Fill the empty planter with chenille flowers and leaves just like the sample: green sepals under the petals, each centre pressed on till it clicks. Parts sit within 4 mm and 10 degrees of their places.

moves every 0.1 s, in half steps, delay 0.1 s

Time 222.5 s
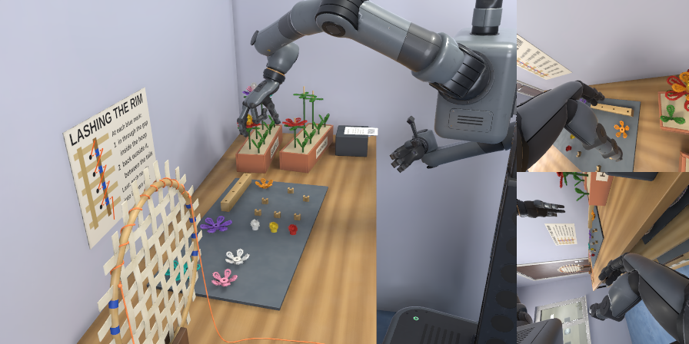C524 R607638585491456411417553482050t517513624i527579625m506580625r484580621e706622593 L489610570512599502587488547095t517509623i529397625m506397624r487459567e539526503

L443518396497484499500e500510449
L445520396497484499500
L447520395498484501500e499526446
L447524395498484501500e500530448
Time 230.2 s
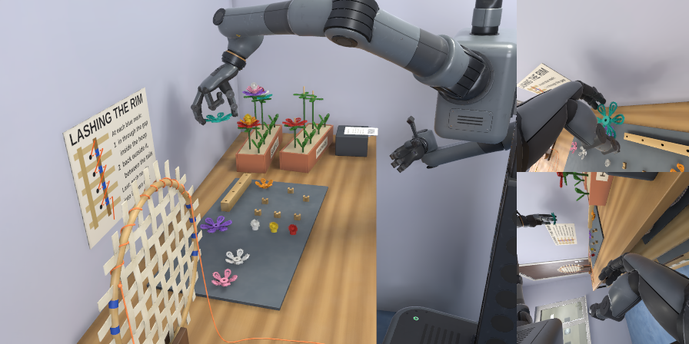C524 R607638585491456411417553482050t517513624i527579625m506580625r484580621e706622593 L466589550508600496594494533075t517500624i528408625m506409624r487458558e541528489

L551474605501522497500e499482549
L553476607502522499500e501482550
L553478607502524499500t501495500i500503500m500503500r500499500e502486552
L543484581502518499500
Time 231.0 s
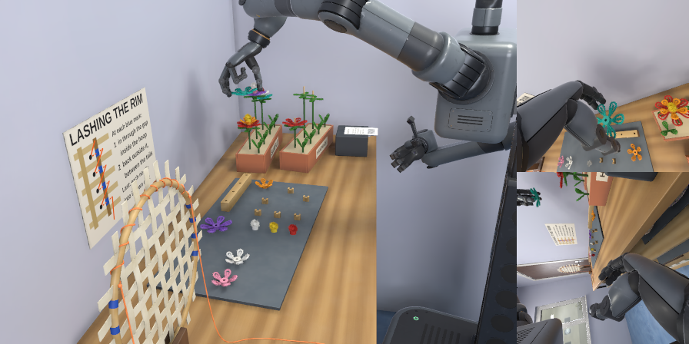C524 R607638585491456411417553482050t517513624i527579625m506580625r484580621e706622593 L482582582508600496599493511075t517500624i528408625m506409625r487458558e540523505

hold
hold
L501500502
hold
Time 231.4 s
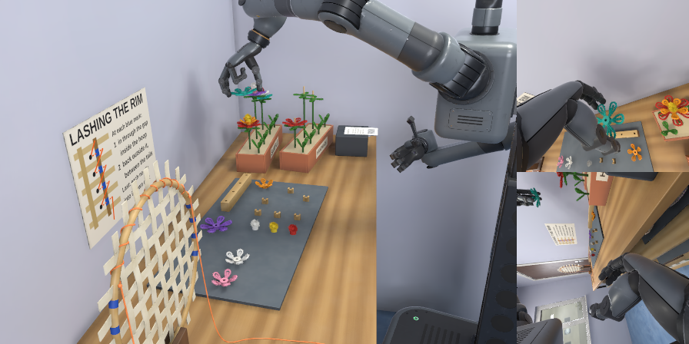C524 R607638585491456411417553482050t517513624i527579625m506580625r484580621e706622593 L482582582508600496599493511075t517500624i528408625m506409625r487458558e540523505

hold
hold
hold
L525492545502510499500
L550486589502520499500
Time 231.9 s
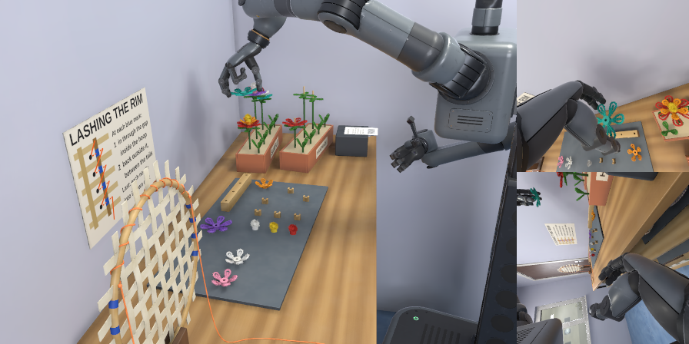C524 R607638585491456411417553482050t517513624i527579625m506580625r484580621e706622593 L482582583508600496599492510075t517500624i528408625m506409625r487458558e540523507

L562486608500524500500
L565490609503526501500
L564494606504526501500
L564496599504526501500
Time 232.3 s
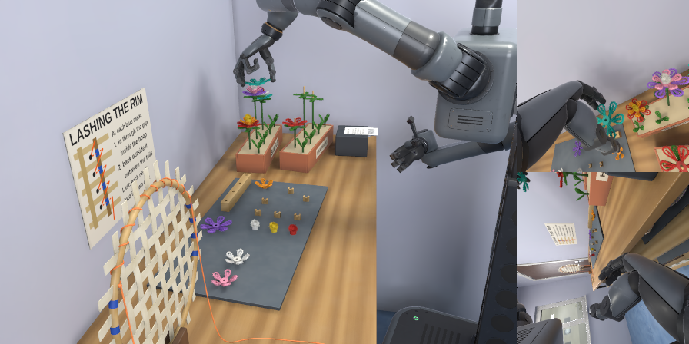C524 R607638585491456411417553482050t517513624i527579625m506580625r484580621e706622593 L495580607507600496599493491075t517500624i528408625m506409625r487458558e541523521

L567500596503528501500e516502564
L570504599503530501500t500494501m500503500e521504565
L572508599504530501500
L573512596504530501500
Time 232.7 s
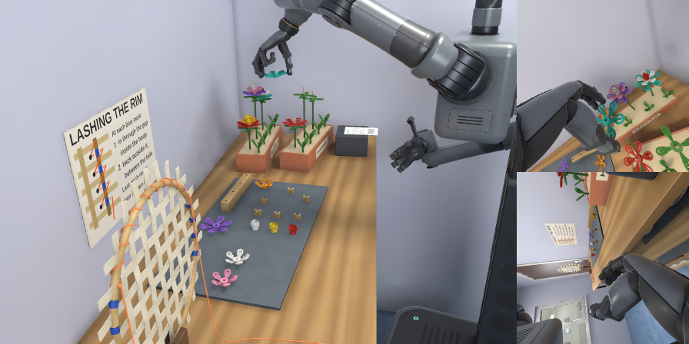C524 R607638585491456411417553482050t517513624i527579625m506580625r484580621e706622593 L510580629506600496595493469074t517500624i528408625m506409625r487458558e545525536

L573520590504534501500
L576528585505538503500
L580538579505540503500
L580548571506544504500
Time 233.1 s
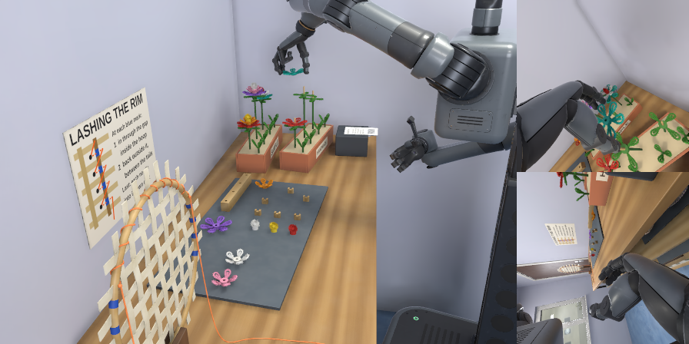C524 R607638585491456411417553482050t517513624i527579625m506580625r484580621e706622593 L527585649504600497583495445074t517500624i528408625m506409625r487458558e549531548

L567550550506542504500
L549548528504536505500
L529536512503528503500
L513522502503518501500
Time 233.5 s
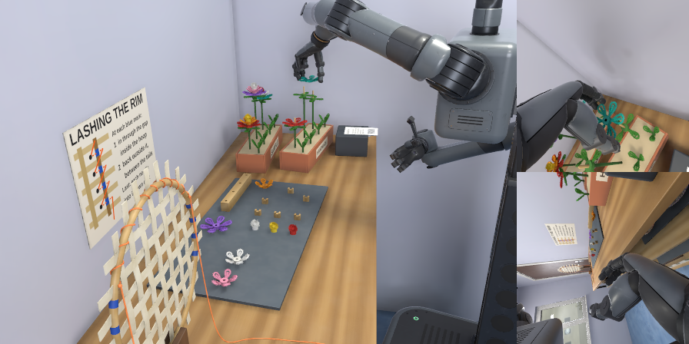C524 R607638585491456411417553482050t517513624i527579625m506580625r484580621e706622593 L540596659500600498564499423074t517500624i528408625m506409625r487458558e549536551

L504510499503508501500
hold
hold
hold
